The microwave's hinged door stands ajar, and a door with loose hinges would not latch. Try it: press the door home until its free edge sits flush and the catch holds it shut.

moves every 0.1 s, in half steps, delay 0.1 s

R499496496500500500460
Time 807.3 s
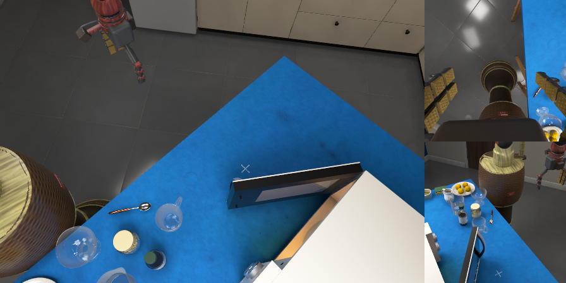C565 R444672390500600500560500420132e370557328

R515496490497500497460
R538498480492500494460
R567500467486500491500
R591502457482500486460
R602504453481500485460
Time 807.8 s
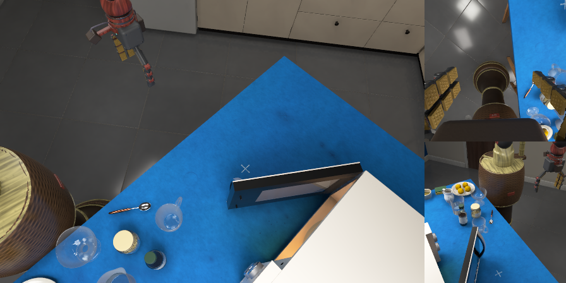C565 R454672385505600493560491420120e374559330

R605504450480500483460
R604506448477500483460
R601508448477500483460
R601512448478500482460
R601514448478498482460
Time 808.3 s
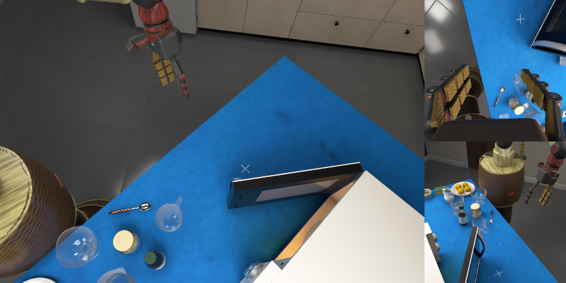C565 R481674372518595474557468424089e387566335

R601516445478498482460
R600518447477500480460
R598522445477500480460
R596528445477498483460
R593532442477498483460
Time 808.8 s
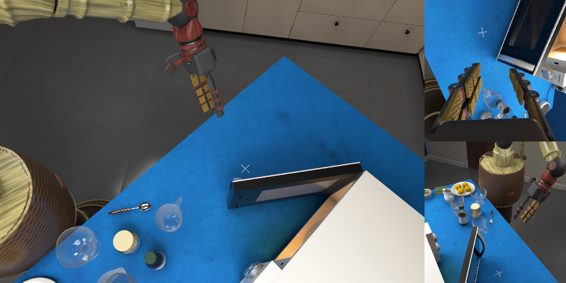C565 R508680358531584456551446433047e402578339

R589538440478500482460
R583544440478498482467
R577550440478498482500
R565556440478498482500
R547560445480498483500
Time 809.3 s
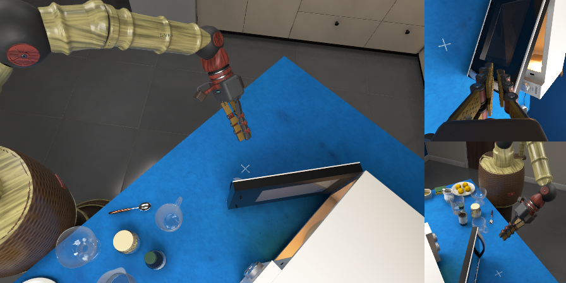C565 R531692342542569440542427445002e416594341

R530556455484498488500
R515542468488498489500
R503526482
R496510493496500496500
R496496498
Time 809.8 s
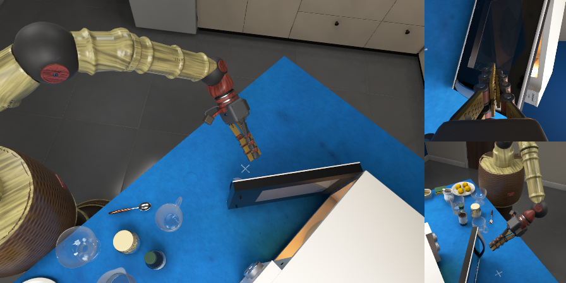C565 R538704333547558434536419454000e424606341

hold
R497496500
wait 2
R494494500
R493492498
hold
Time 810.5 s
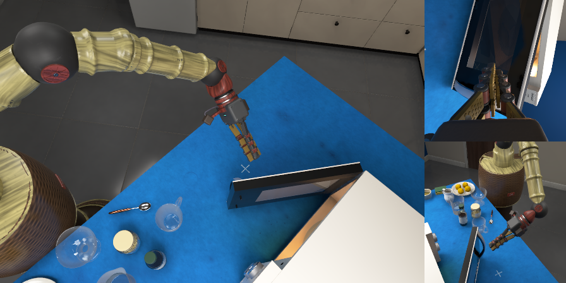C565 R537704333547557433535418455000e424606342

hold
R497498500
R497498497
R497496481
R495492461
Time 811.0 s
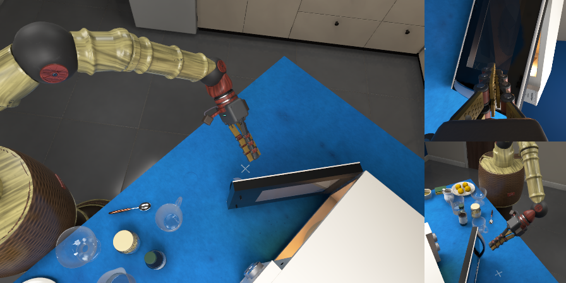C565 R537704333547557433535418455000e424606341

R493490447
R495488443
R495490446
R496490450
R497494454
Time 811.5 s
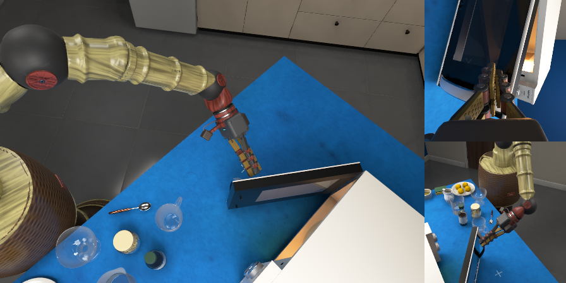C565 R536702319548557433535418455000e423601335

R500494452500500500500
R503496449
R506496444
R512496438
R517494437
